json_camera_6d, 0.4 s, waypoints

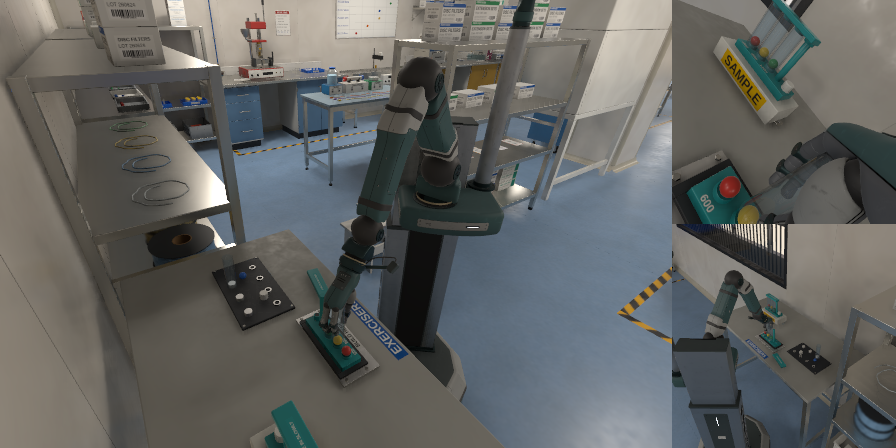R 6 240 837, -4 87 49, -63 36 -69, 25, tips 15 27 124, 24 67 125, 6 67 125. Base. Camera 1587, 1 -86 -52
{"arm": {"position": [0.006, 0.240, 0.837], "rotation": [0.777, 0.333, -0.534, -0.628, 0.359, -0.690], "gripper": 0.025, "thumb": [0.015, 0.027, 0.124], "index": [0.024, 0.067, 0.125], "middle": [0.006, 0.067, 0.125]}, "base": [0.000, 0.000, 0.000]}

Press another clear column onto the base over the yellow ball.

{"arm": {"position": [0.006, 0.259, 0.848], "rotation": [0.777, 0.333, -0.534, -0.628, 0.358, -0.691], "gripper": 0.010, "thumb": [0.016, 0.036, 0.122], "index": [0.023, 0.062, 0.124], "middle": [0.006, 0.064, 0.123]}, "base": [0.000, 0.000, 0.000]}
